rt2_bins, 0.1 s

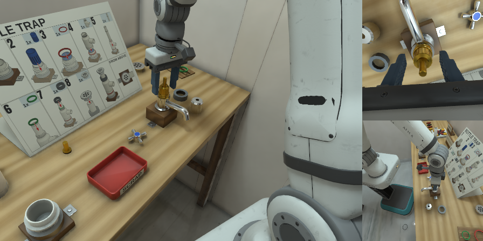R 557 -53 938, 0 0 -100, -12 99 0, 53. Camera 51 268 1332, 59 -47 -65, -53 -84 12

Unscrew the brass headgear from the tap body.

0 128 128 128 128 128 128 132
